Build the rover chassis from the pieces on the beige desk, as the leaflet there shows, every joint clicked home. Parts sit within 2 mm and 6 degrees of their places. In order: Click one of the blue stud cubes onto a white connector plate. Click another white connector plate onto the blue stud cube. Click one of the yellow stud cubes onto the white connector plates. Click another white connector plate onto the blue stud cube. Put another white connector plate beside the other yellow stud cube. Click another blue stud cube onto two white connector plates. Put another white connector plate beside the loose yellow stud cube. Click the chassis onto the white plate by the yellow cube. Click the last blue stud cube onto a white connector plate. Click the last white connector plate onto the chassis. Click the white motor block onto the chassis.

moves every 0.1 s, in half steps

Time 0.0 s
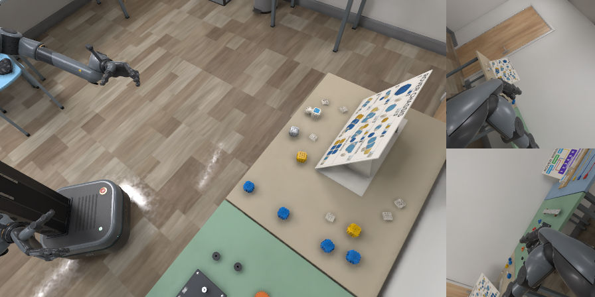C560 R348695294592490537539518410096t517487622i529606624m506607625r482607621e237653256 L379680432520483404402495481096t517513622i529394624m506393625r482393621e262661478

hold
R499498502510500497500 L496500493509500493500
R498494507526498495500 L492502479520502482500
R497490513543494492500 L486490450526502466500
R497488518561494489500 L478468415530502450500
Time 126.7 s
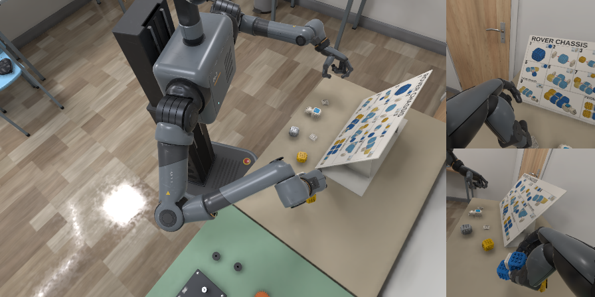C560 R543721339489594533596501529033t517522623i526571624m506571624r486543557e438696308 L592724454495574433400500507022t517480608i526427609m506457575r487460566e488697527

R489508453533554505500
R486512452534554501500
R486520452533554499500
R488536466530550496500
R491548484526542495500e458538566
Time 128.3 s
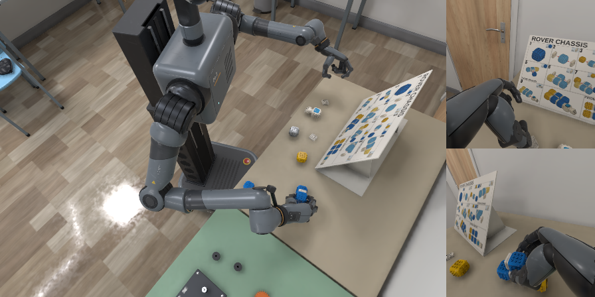C560 R540735327523572566595500468033t517522623i526571624m506571624r486543557e419708327 L592724454495574433400500507022t517480608i526427609m506457575r487460566e488697527

R500506500
R498508501
R498508501
R500506500
R500500500
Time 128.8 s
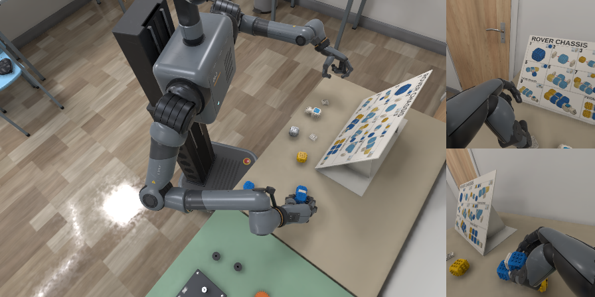C560 R540736328523571567595499468032t517522623i526571624m506570624r486543557e419708328 L592724454495574433400500507022t517480608i526427609m506457575r487460566e488697527

hold
R500500500
hold
hold
hold
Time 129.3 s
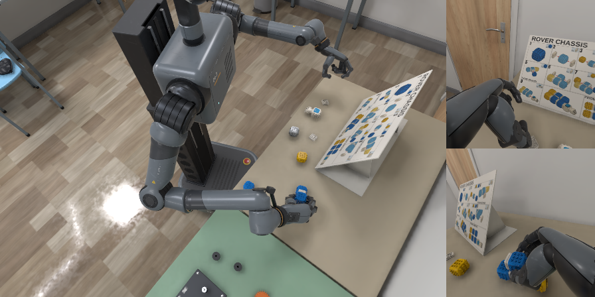C560 R540736328523571567595499468033t517522623i526571624m506570624r486543557e419708328 L592724454495574433400500507022t517480608i526427609m506457575r487460566e488697527

Rt502524494i499488498m500488496
Rt501507499i500497500m500496499
Rt500499500i500501500m500501500
Rt500499500
Rt500499500i500502500m500502500
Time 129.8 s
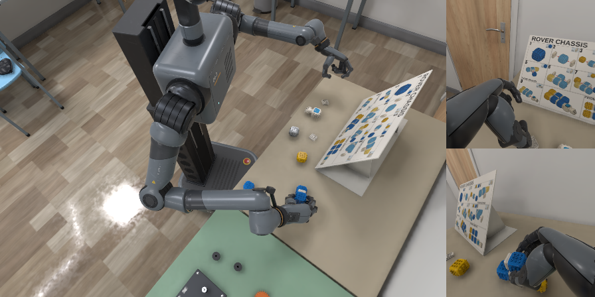C560 R540736328523571567595499468037t517519624i526572625m506572625r486543557e419708327 L592724454495574433400500507022t517480608i526427609m506457575r487460566e488697527

Rt500499500i500502500m500502500
Rt500494500i501506500m500506500r500499502
Rt500491500i501510500m500509500r500499505
Rt500494500i501507500m500507500r500499505
Ri500503500r500499506
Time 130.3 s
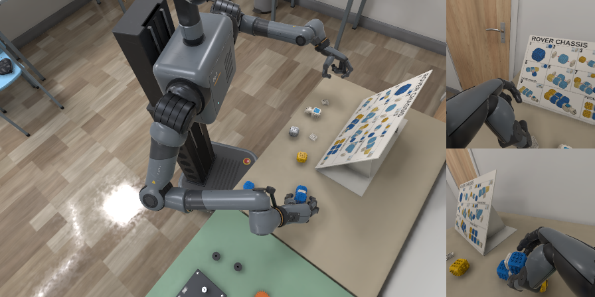C560 R540736328523571567595499468053t517512624i527582625m506581625r487542561e419708327 L592724454495574433400500507022t517480608i526427609m506457575r487460566e488697527

Rr500499505
Rr500499504
Rt500501500
hold
hold
R496484487 L495512495510496499500t500501500i500498500
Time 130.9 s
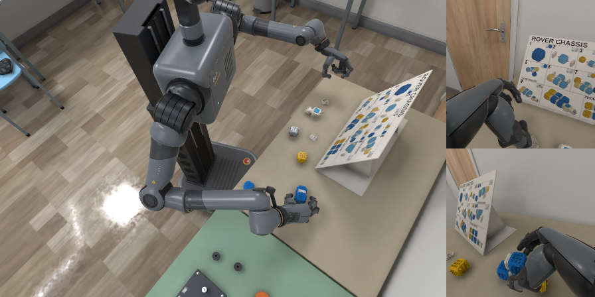C560 R540736328523571567595499468054t517512624i527582625m506582625r487540566e419708328 L592724454495574433400500507022t517480608i526427609m506457575r487460566e488697527

R487466470 L487522491522490498500
R469462455500504500500 L484526486533484499500t500501500i500499500
R451464443498506501500 L481530485541480499500
R435474439498510501500 L483530484546480500500
R422486439499514502500 L483530484546478501500
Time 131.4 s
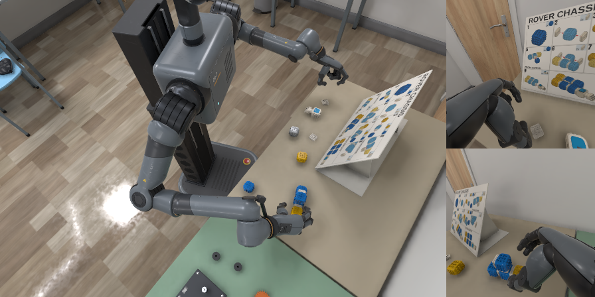C560 R530728315526572564593499463053t517512624i527582625m506582625r487540566e412703326 L588733452503592460400500493024t517481608i526426609m506457575r487460566e489703521

R419494440499514502500 L485528485545478504500
R419494442498514501500 L487528485543480505500
R417496440499516502500 L488528487537484504500
R417496440499514502500 L488524489526488505500
R417496440499510502500 L492518492518492505500
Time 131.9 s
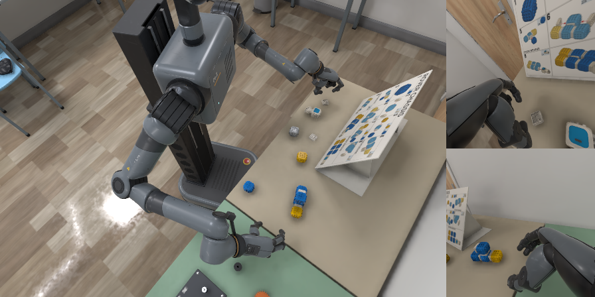C560 R508726298534574559587500450053t517512624i527582625m506582625r487540566e398697335 L585740449503600495403502476024t517481608i526426609m506457575r487460566e500708513

R419496440499508502500 L495512495509496504500
R419496440499508502500
R419496440 L500502500502500499500
R427496446500502500500
R436496450500502500500
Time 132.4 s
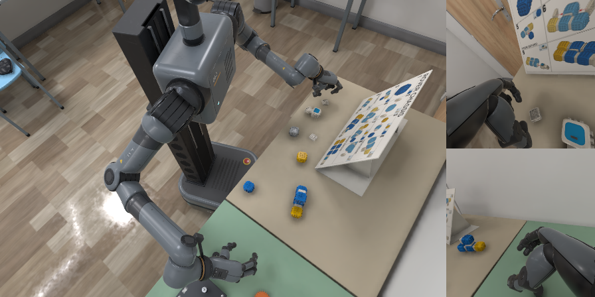C560 R488725283537574556584500445053t517512624i527582625m506582625r487540566e393694338 L584742449502600500403502474024t517481608i526426609m506457575r487460566e502709511

R450498462
R466498476
R484498488
hold
hold
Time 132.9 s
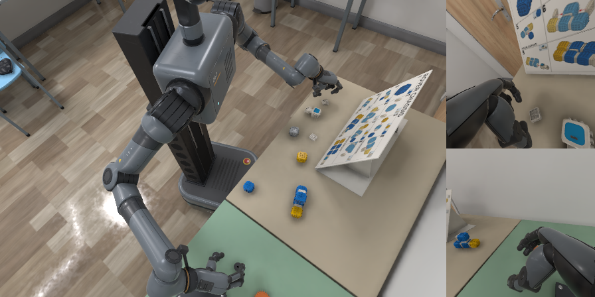C560 R478724275537574555583500445053t517512624i527582625m506582625r487540566e393693337 L584742449502600500403502474024t517481608i526426609m506457575r487460566e502709511

hold
L501510496
L504522491
L505534488
R500500500 L504538491499500502500
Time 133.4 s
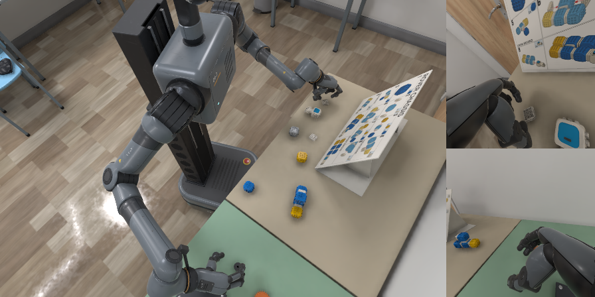C560 R478724275537575555583500445053t517512624i527582625m506582625r487540566e393693337 L585747447502600500403502474024t517481608i526426609m506457575r487460566e502710510

L502532493
L501522498
L500510500
hold
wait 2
L501502502
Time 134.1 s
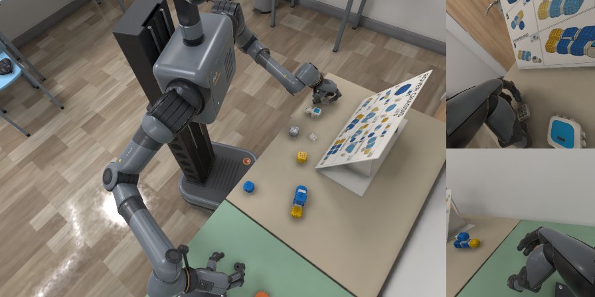C560 R478724275537575555583500445053t517512624i527582625m506582625r487540566e393693337 L585751446501600500403501474024t517481608i526426609m506457575r487460566e501711509

L501506502501498498500
L501508502
L500508500
L500508500e504496505
L500508500
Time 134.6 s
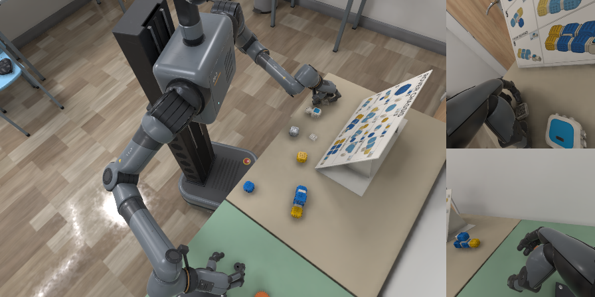C560 R478724275537575555583500445053t517512624i527582625m506582625r487540566e393693337 L585753446502600500404502474024t517481608i526426609m506457575r487460566e501711509

L500508500
L500500500
hold
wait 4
Li500501500
L498500501t500495500i500505500
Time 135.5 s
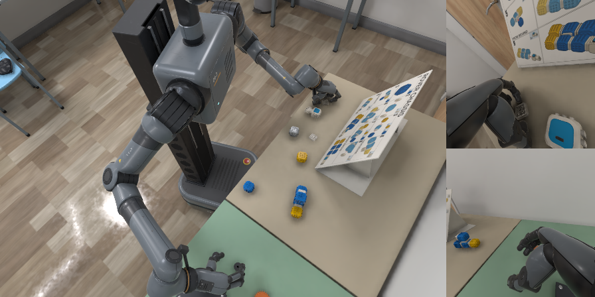C560 R478724275537575555583500445053t517512624i527582625m506582625r487540566e393693337 L585754446502600500404502474023t517481607i526426609m506457575r487460566e501711509

hold
Li500505500
Li500505500
Lt500499500i500505500
Lt500498500i500505500
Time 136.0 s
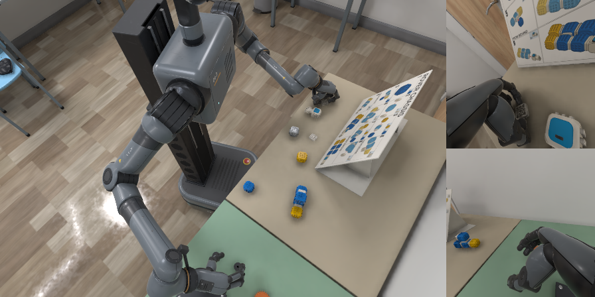C560 R478724275537575555583500445053t517512624i527582625m506582625r487540566e393693337 L585754447502600500404502474014t517476607i526434609m506457575r487460566e501711509

Lt500497500i500505500
L500502500t500499500i500502499
L500506500t501496498i500504497m500500498r500499498
L500508500t501494498i500506497m500500497r500500497
L500508500t500498499i500503498m500500497r500500497
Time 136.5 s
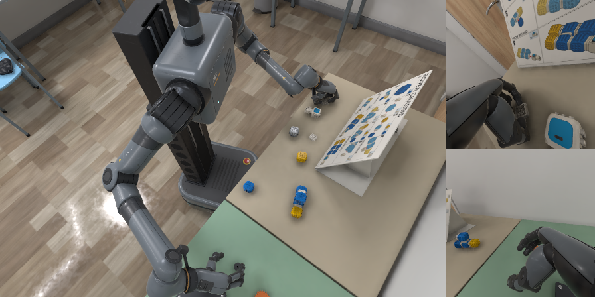C560 R478724275537575555583500445053t517512624i527582625m506582625r487540566e393693337 L585754446502600500404502474011t517474607i526436608m506456573r487459565e501711509

L500510500i500503499m500500497r500500497
Lm500500497
L501508502t501500500r500499498
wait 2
L500500500
L500496500
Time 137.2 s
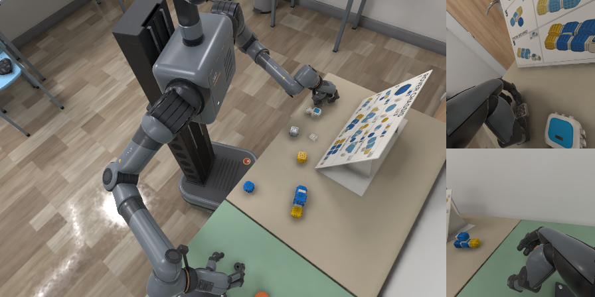C560 R478724275537574555583500445053t517512624i527582625m506582625r487540566e393693337 L585754446502600500404502474012t518474607i526436608m506456569r487459561e501711509

L499490498500502500500
L491468482500506500500t500497500i500504500
L483446461500512500500
L474442437500522500500i500504499
L467444420500534500500t500497499i500505498
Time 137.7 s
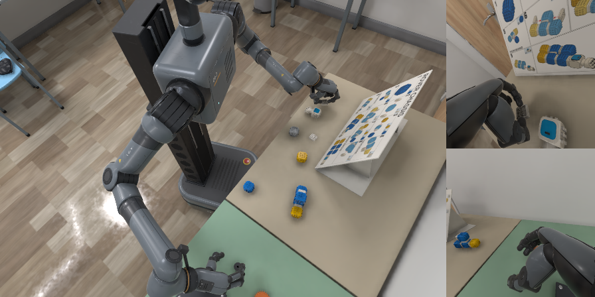C560 R478724275537575555583500445053t517512624i527582625m506582625r487540566e393693337 L582745440502600500402502480010t517474608i525437609m506456569r487459561e504711507

L463450413500542500500e535496484
L462454409500546500500t500496498e541494482
L461464407500550500500t500495498i499506498m500500499e540496478
L458472404498554501500e538498473
L458484402498554501500t501494497i500507496m500499498r500500498e537498469
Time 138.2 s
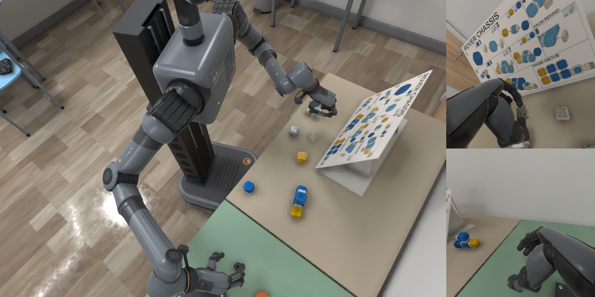C560 R478724275537575555583500445053t517512624i527582625m506582625r487540566e393693337 L571733413502600499404502528010t517473608i525437610m506456568r487459561e514711501

L457494400498552501500e535498463
L460508401498550501500t501493497i499508496m500500497r500499498e532498460
L460520401498548501500
L462524409498542501500i499509496m500500498r500499498
L466526416498532501500
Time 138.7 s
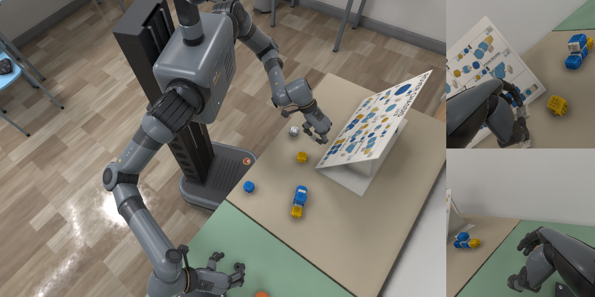C560 R478724275537575555583500445053t517512624i527582625m506582625r487540566e393693337 L560735386502600498426502567010t517473608i525437610m506456565r487458558e523710489

L473524433498522501500
L480522452498514501500
L489520474498508501500
L495518491
hold
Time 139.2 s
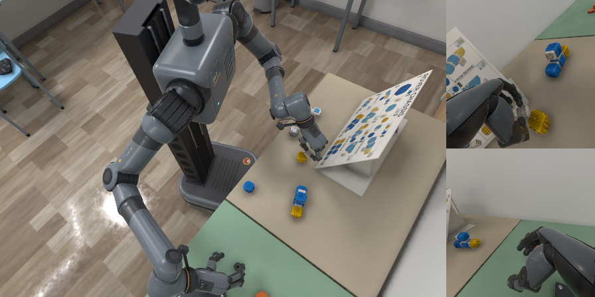C560 R478724275537575555583500445053t517512624i527582625m506582625r487540566e393693337 L556741375501600497435503576010t517473608i525437610m506456564r486457557e525712482

hold
hold
hold
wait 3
L492496502498500501500
L485494504497500503500
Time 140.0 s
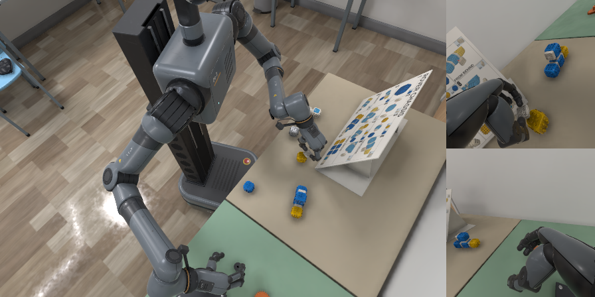C560 R478724275537575555583500445053t517512624i527582625m506582625r487540566e393693337 L555741375501600496435503576010t517473608i525437610m506456564r486457557e524712483

L478496504497500505500
L478500504497498505500
L485508504497498505500
L494512502499500502500
L500508500
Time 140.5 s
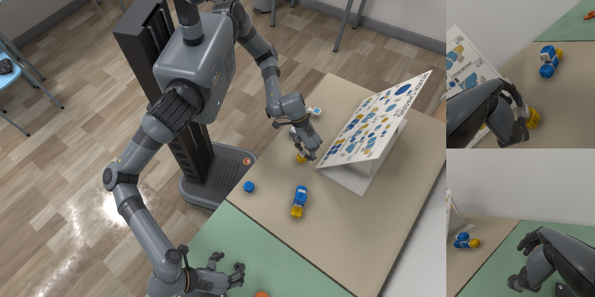C560 R478724275537575555583500445053t517512624i527582625m506582625r487540566e393693337 L551742376497600494434503575010t517473608i525437610m506456564r486457557e521713484

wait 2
L500500500
L500502500t501495498i499507497
hold
L501504502
L501506502m500500501r500500501
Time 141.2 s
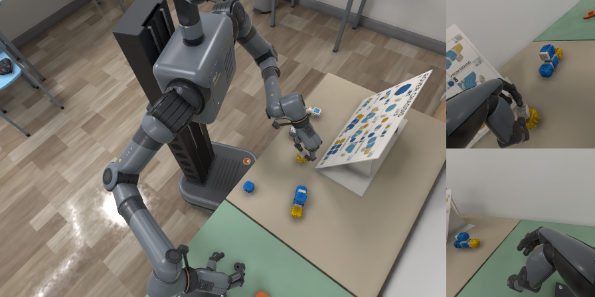C560 R478724275537575555583500445053t517512624i527582625m506582625r487540566e393693337 L551743376497600494434503575010t517473608i525437610m506456564r486457557e521713484

L500508500
L500506500
L500500500t501497498i500505497m500500502r500501502
hold
L500500500
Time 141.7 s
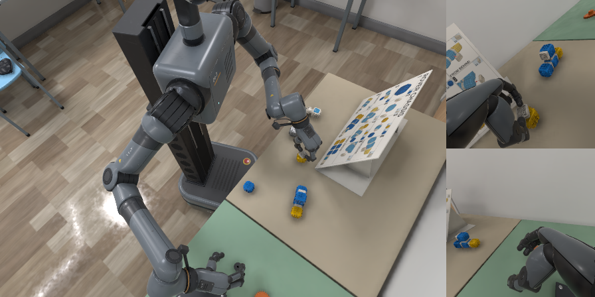C560 R478724275537575555583500445053t517512624i527582625m506582625r487540566e393693337 L551743376497600494434503575010t517473608i525437610m506456567r487458560e521713484

Lm500500502r500500502
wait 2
Lt501498499i500503499
Lt500499500i500501500m500500499r500500499
Lt500501500i500499500
Lt500502500i500498500
Lt500503500i500497500
